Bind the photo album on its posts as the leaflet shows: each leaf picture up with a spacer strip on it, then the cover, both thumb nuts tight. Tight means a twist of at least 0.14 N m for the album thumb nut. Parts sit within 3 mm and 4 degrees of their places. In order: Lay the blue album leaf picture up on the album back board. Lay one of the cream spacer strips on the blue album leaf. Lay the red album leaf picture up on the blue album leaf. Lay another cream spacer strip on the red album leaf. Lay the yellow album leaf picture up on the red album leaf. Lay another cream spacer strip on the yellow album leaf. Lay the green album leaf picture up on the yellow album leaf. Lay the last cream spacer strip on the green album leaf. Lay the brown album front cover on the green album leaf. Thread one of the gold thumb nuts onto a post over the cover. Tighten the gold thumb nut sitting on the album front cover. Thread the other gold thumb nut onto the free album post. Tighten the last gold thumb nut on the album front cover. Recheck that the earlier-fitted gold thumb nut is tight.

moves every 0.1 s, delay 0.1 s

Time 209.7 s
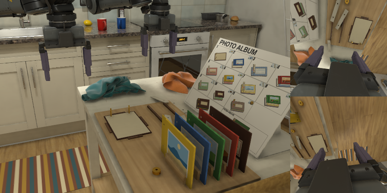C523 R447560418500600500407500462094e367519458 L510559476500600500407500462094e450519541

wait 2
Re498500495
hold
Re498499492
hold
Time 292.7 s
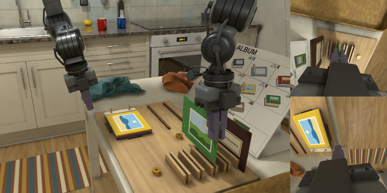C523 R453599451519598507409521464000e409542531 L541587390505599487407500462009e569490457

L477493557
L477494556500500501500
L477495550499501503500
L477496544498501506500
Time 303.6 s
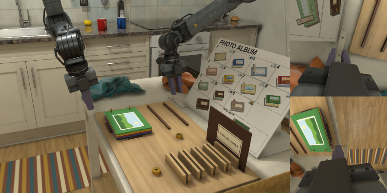C523 R453599451519598507409521464000e409543531 L533608508513598482409505460036e596499515

hold
hold
hold
L500504498503500502500
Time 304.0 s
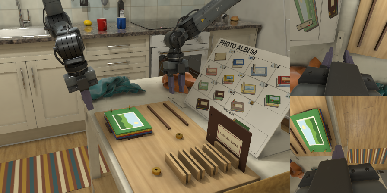C523 R452599451519598507409521464000e409542531 L532608507508598483409500459036e597497516

L499509497507500504500
L500514496511501505500
L502517497513501505500
L503516498509500503500
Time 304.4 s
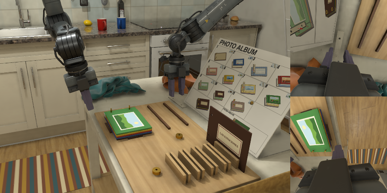C523 R453599451519598507409521464000e409542531 L532612506502600494408499460036e597496512

L501513500504499501500
L500510501
L500507500
hold
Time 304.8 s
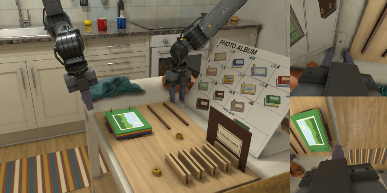C523 R452599451519598507409521464000e409542531 L533618506500600500409500460036e596499511

hold
L500500500500500500464
hold
hold
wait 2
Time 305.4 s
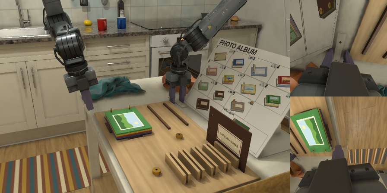C523 R453599451519598507409521464000e409542531 L532618506500600500409500460022e595499511

hold
hold
hold
L496489497500504500500
L490478494500508500500
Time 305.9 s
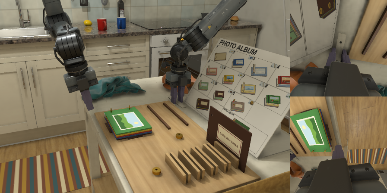C523 R453599451519598507409521464000e409542531 L532618506500600500408500460021e595499511

L482476488500515500500
L474479483500521500500
L469486481500524500500
L469493480501525499500e479524470
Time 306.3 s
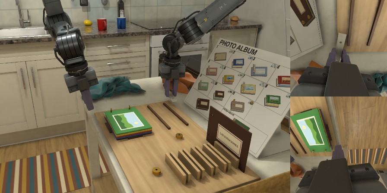C523 R453599451519598507409521464000e409542531 L523608500499600499401499485021e595499508

L468497480501525499500e474526466
L468497478500526499500e471525467
L468497479500526500500e470522468
L468497480500526500500e468518468
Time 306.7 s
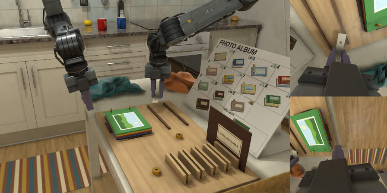C523 R453599451519598507409520464000e409543531 L507606489500600500404500529021e581512491

L468496480500526500500
L468496480500525500500
L468497480500525499500
L468497480500526499500e463503465
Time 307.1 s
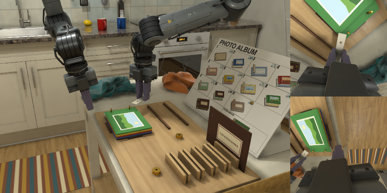C523 R453599451519598507409521464000e409542531 L493604480500600500423500564021e566517478

L468496480500526500500e462492458
L469496479500525500500e463486459
L471498481501523500500e466489469
L476500485501520500500e473494482
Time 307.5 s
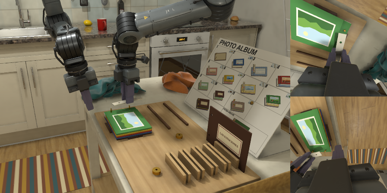C523 R453599451519598507409520464000e409542531 L479603471500600500453500588021e550513461

L486504491500512500500e485499492
L495507497
L500506500
hold
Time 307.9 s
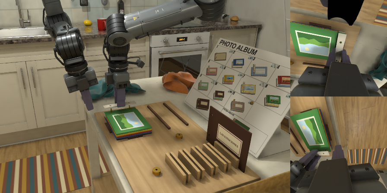C523 R453599451519598507409521464000e409542531 L476605469500600500463500593021e546513459

hold
L500500500
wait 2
L501503500
L501506500
L501506500
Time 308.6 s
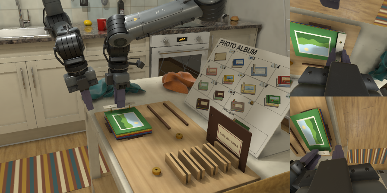C523 R453599451519598507409521464000e409542531 L476606469500600500463500593021e546514460

L500504500
L500502500
hold
hold
